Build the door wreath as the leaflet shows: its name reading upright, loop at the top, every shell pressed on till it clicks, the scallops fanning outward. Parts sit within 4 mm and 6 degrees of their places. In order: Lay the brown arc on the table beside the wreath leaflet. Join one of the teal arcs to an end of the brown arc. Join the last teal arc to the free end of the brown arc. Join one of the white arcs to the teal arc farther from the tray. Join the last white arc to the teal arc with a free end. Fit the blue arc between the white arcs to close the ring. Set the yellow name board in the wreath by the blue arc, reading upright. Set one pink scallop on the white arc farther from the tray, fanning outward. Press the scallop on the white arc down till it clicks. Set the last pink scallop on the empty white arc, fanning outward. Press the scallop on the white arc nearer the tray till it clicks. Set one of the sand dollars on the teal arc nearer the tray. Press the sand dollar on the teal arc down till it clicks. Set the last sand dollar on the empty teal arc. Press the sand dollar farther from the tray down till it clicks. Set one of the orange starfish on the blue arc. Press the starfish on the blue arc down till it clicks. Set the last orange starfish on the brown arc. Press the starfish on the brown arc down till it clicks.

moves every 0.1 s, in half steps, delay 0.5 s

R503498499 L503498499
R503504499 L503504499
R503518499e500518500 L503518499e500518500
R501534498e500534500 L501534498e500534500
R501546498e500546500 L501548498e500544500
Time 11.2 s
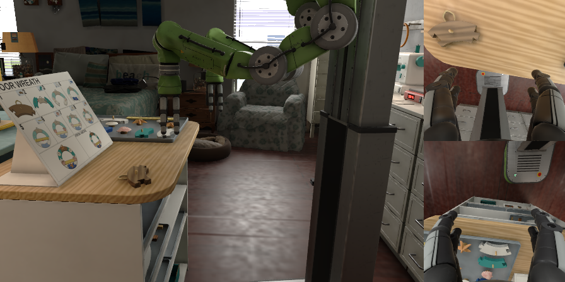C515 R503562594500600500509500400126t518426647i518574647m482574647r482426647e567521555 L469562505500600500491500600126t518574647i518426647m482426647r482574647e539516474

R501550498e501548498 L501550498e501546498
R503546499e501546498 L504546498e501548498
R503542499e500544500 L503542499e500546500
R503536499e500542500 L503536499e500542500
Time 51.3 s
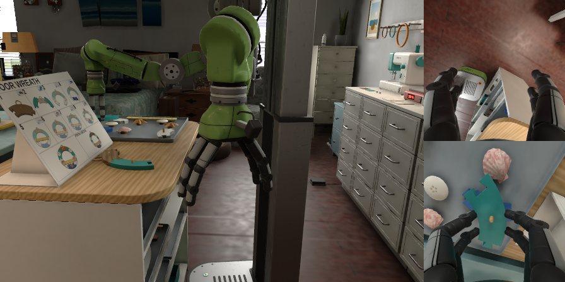C515 R390574590499600500516500401045t518463646i518524646m482526646r482464646e468528592 L506564388500600500409500459126t518574647i518426647m482426647r482574647e516522462

R547500461498586499500
R544500458498586499500
R541500455498586499500
R539500451498586499500e526490492
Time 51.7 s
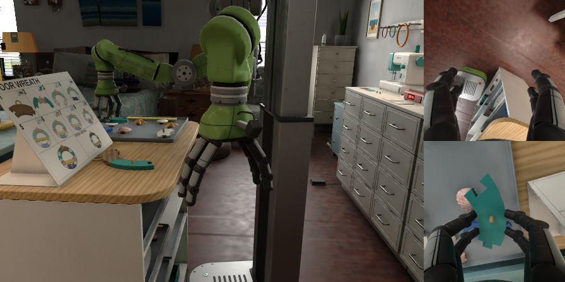C515 R401574584499600501454500411045t518463646i518524646m482526646r482464646e479529590 L506564388500600500409500459126t518574647i518426647m482426647r482574647e516522462

R537498450498588499500
R535498449498588499500
R538500448498586499500
R537502450500584500500e519494492
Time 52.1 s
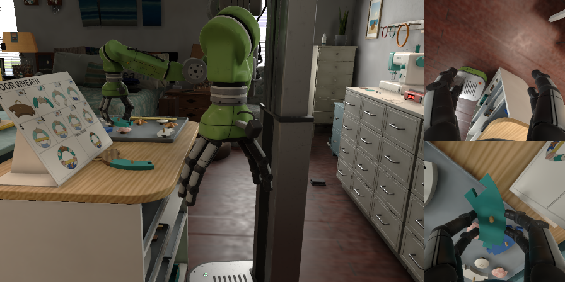C515 R411574575499600501410499457045t518463646i518524646m482526646r482464646e487526588 L506564388500600500409500459126t518574647i518426647m482426647r482574647e516522462

R532512454498578499500e513504494
R528524461498568499500e512508496
R521538473498548499500
R511544486500526500500
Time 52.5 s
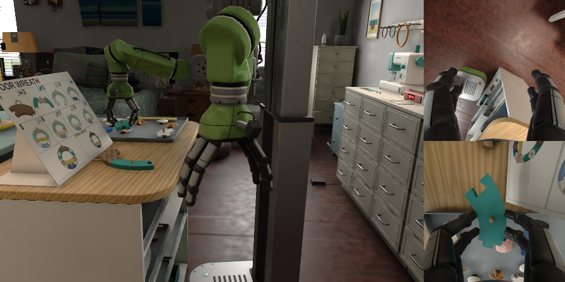C515 R419574563500600501402500520045t518463646i518524646m482526646r482464646e492523587 L506564388500600500409500459126t518574647i518426647m482426647r482574647e516522462

R505528496
hold
hold
hold
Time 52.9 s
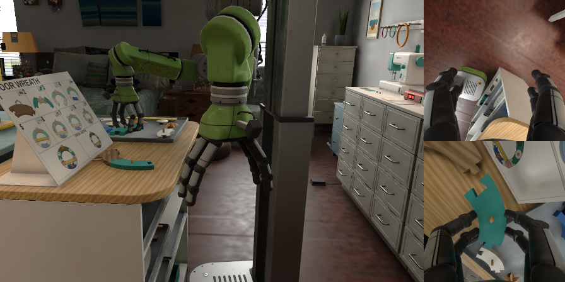C515 R425578553500600501426500568045t518463646i518524646m482526646r482464646e495524586 L506564388500600500409500459126t518574647i518426647m482426647r482574647e516522462

hold
hold
hold
hold
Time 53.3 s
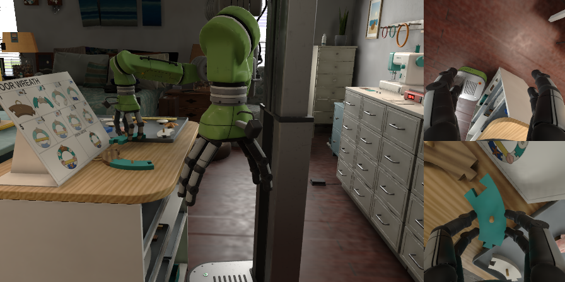C515 R426583552501600501431500573045t518463646i518524646m482526646r482464646e495526585 L506564388500600500409500459126t518574647i518426647m482426647r482574647e516522462

hold
R500502488
R498506476
R496506472
R497504475
R498506485
R500508493
R503514499
